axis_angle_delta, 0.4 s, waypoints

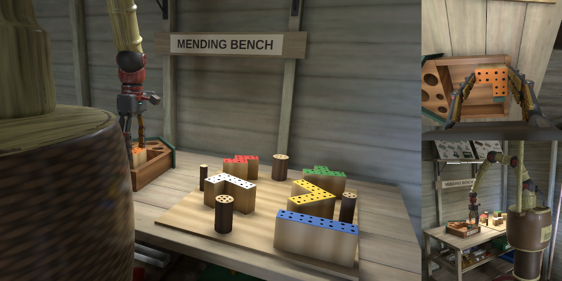R 546 179 953, -1 0 -100, -100 -9 1, 78. Base. Camera -205 -421 1240, 88 39 -26, 41 -91 3

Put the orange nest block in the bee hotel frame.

position: -0.1 0.0 -2.3; rotation: 0.43 -0.90 0.10 0.1; gripper: 6.9
base: 0.0 0.0 0.0
